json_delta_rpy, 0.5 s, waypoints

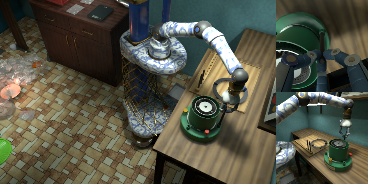R 664 -66 223, 1 -2 -100, 80 -59 2, 5, tips 0 -10 146, 9 6 146, -10 6 146. Base. Camera 1014 -939 1340, -51 40 -76, 62 78 0

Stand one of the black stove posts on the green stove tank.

{"arm": {"position": {"x": 0.8, "y": 0.4, "z": -20.4}, "rotation": {"roll": 0.0, "pitch": -0.1, "yaw": 0.0}, "grip": 0.06, "thumb": {"thumb_x": -1.0, "thumb_y": 17.0, "thumb_z": -10.0}, "index": {"index_x": -20.0, "index_y": -16.0, "index_z": -16.0}, "middle": {"middle_x": 24.8, "middle_y": -11.4, "middle_z": -17.0}}, "base": {"forward": -0.4, "left": 0.1, "turn_left": 0.0}}
